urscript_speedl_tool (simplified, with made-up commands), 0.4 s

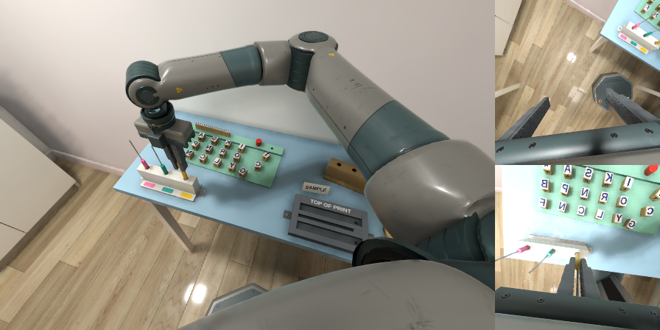R -197 488 368, 0 100 0, 95 0 -30, 11. L -554 245 114, 0 100 0, 94 0 35, 128. Base. Camera 634, 0 80 60, 100 0 0

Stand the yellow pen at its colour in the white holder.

right: speedl(in_tool([-0.001, 0.000, 0.085, 0.00, 0.00, 0.00]), a=5)
right: rq_move(240)
left: speedl(in_tool([0.000, 0.000, 0.000, 0.00, 0.00, 0.00]), a=5)
left: rq_move(0)
set_base([0.000, 0.000, 0.000])
